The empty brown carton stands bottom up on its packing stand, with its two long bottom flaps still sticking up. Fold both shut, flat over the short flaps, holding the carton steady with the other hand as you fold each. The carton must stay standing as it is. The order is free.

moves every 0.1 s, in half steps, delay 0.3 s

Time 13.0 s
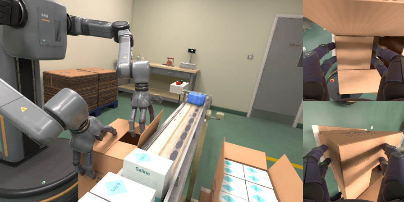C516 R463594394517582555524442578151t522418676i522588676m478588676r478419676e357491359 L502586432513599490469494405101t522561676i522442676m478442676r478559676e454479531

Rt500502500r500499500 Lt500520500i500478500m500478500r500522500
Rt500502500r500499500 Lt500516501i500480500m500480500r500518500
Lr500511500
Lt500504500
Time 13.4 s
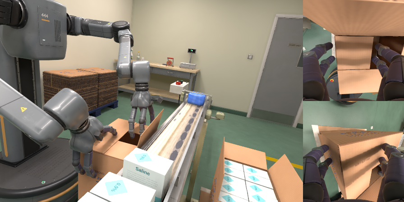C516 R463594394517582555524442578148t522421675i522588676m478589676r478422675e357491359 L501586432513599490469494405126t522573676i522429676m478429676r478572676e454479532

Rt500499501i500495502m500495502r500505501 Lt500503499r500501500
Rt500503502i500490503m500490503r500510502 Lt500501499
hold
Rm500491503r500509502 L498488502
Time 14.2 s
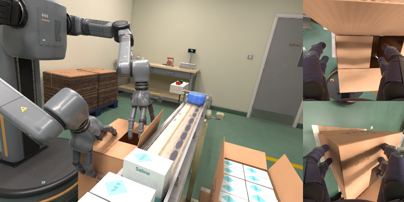C516 R463594394517582555524442578145t522422677i522586676m478586676r478423676e357491359 L501584433513599489469494405151t522588676i522412676m478412676r478587676e454478532

L509406493499512486500e499444518
L523412488499514484500e495452510
L537418483499516484500
L552434478499516482500
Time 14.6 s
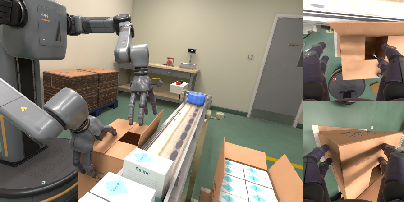C516 R463594394517582555524442578145t522422677i522586676m478586676r478423676e358491359 L501567432518598488465495406151t522588676i522412676m478412676r478587676e455469536

L568448473499514482500
L579468470499514484500e491506465
L585486471497514484500
Ri500492503 L580504472497510486500
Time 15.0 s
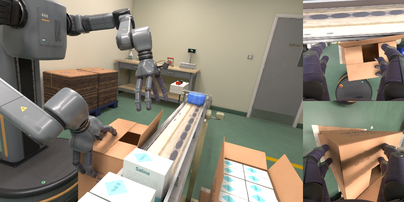C516 R463594394517582555524442578145t522422677i522586676m478586676r478423676e357491359 L511550428530594485454500411151t522588676i522412676m478412676r478587676e454461537

L570520475
L556538480
L539552487
L518556495
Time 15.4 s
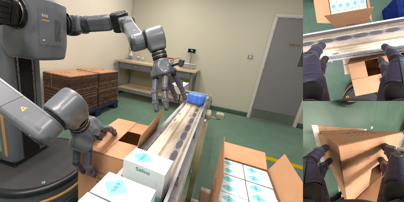C516 R463594394517582555524442578145t522422677i522586676m478586676r478423676e357491359 L529548422537591481447505416151t522588676i522412676m478412676r478587676e452466528

L500552500e499520492
L481538507
L467520509
L453504516
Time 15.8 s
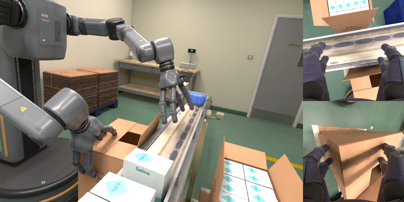C516 R463594394517582555524442578145t522422677i522586676m478586676r478423676e357491359 L536559420537591481447505415151t522588676i522412676m478412676r478587676e449477518

L434492523
L422500528e517454558
L420514528e510460545
L424534524
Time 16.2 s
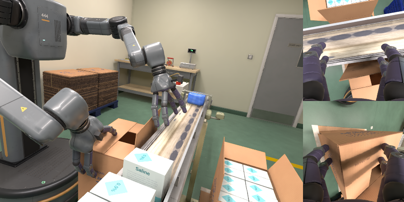C516 R463594394517582555524442578145t522422677i522586676m478586676r478423676e357491359 L527562422538590481447505415151t522588676i522412676m478412676r478587676e451474525

L434552521
L453558516e509532519
Rr500509502e502492500 L471552510e509552519
L484542505e507552515
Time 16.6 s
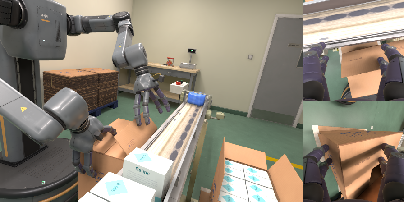C516 R463594394517582555524442578145t522422677i522586676m478586676r478423676e357491359 L510567428539590481447505415151t522588676i522412676m478412676r478587676e454466536

L494528504e505538510
L498516502
Rt500502501
hold
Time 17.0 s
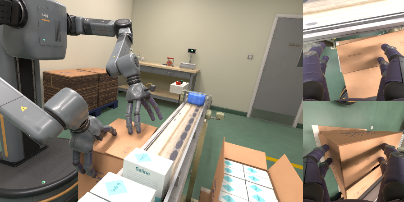C516 R463594394517582555524442578145t522422677i522586676m478586676r478423676e358490359 L504577430538591481447505415151t522588676i522412676m478412676r478587676e456475539

hold
Rt500502500i500494502m500494502r500506501 L500490500
R500500500t500501500i500498501m500498501r500502501 L500474500
R497492492t500499500i500499500m500500501r500499500 L500448504
R494478479t500497500i500499500m500499500r500498500 L497428510e502460520
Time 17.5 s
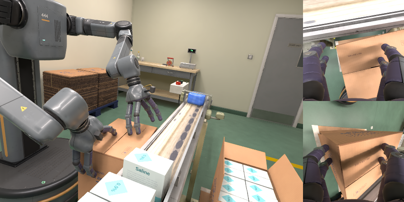C516 R463594394517582555524442578145t522422677i522586676m478586676r478423676e358490359 L504578430538591480447504415151t522588676i522412676m478412676r478588676e456477541

R489456465t500496500r500496500 L493418515e502454526
R486442455t500493500i500501500m500501500r500490500 L490416521e499450532
R482436448i500502500m500502500 L490422527
R484440451t500496499m500501499 L490430529
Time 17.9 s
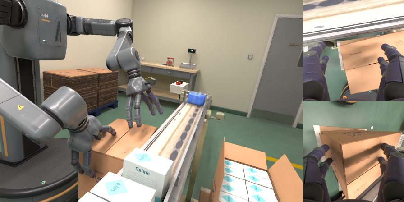C516 R462592391517582555524442578145t522421677i522585677m478586677r478423676e356489359 L504568431538590481447504415151t522588676i522412676m478412676r478588676e457472544

R489452461t500498499 L490448525
R492470475 L493468517
R495486488m500501500 L497484508
hold
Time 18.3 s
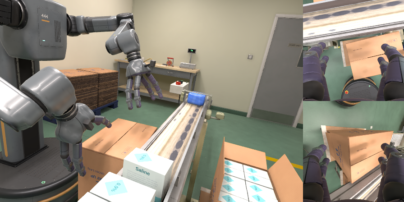C516 R459579381517582555524443578151t522414677i522588676m478587677r478413676e349486357 L501551436538590481447504415151t522588676i522412676m478412676r478588676e456462552

hold
hold
hold
hold
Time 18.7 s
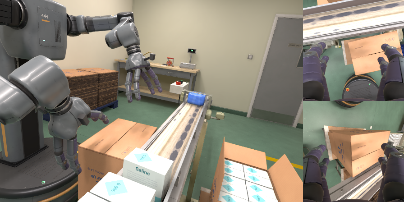C516 R458575377517582555524443578151t522413676i522588676m478588676r478413676e347485357 L500546439538590481447505415151t522588676i522412676m478412676r478588676e456460555

hold
hold
hold
hold
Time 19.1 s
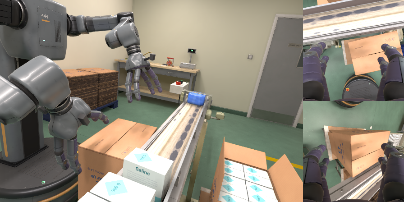C516 R458575377517582555524443578151t522413676i522588676m478588676r478413676e348485357 L500546439538591481447505415151t522588676i522412676m478412676r478588676e456460555

hold
hold
hold
hold
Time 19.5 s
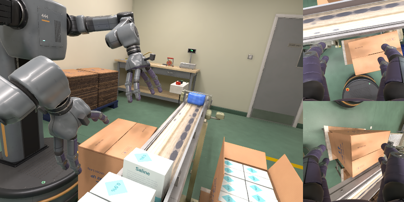C516 R458575377517582555524443578151t522413676i522588676m478588676r478413676e348485357 L500546439538591481447505415151t522588676i522412676m478412676r478588676e456460555

done
